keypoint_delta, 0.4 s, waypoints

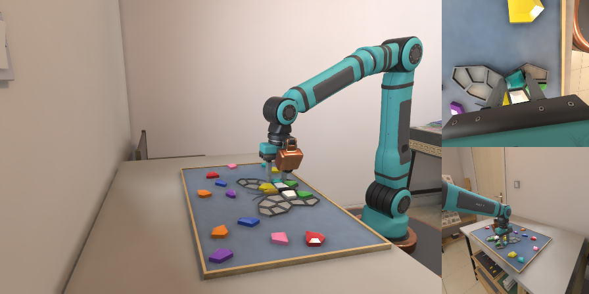R 182 327 818, 0 100 0, 98 0 20, 43. Camera 355, 0 26 97, 100 0 0

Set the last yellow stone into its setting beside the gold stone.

R500477505506499501497499499
